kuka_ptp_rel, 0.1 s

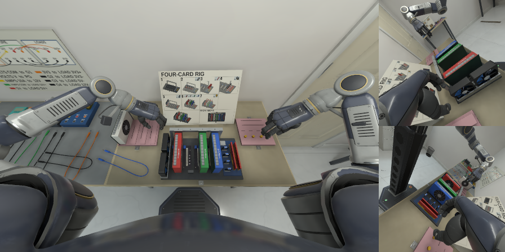R joints -100 -65 115 95 105 -112 -80, 346 -333 206, 1 0 -100, -18 98 0, 38, tips 15 20 124, 24 73 126, 7 73 126, -10 40 66, -21 39 60. L joints 62 84 -95 102 117 -63 -60, 403 152 172, 0 -5 -100, 1 100 -5, 39, tips 15 -19 125, 23 -74 126, 7 -74 126, -10 -40 66, -22 -39 59. Torso joints 617. Base. Head 0 57. Camera 102 0 644, 54 0 -84, 0 -100 0

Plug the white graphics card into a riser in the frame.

R: PTP_REL {A1 -0.03, A2 -0.07, A3 0.06, A4 -0.02, A5 0.08, A6 -0.03, A7 0.05}
R: GRIP(38.1)
L: PTP_REL {A1 1.54, A2 -0.14, A3 0.72, A4 -3.16, A5 1.29, A6 -3.11, A7 -3.89}
